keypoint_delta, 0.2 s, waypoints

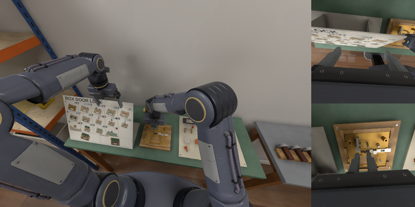R -5 641 373, 0 100 0, 99 0 -12, 17. L -233 437 390, 0 100 0, 99 0 -14, 110. Base. Camera 1589, 0 74 67, 100 0 0

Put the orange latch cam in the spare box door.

R545497477491499498510499503 L500500500501500500501500500 B500500500
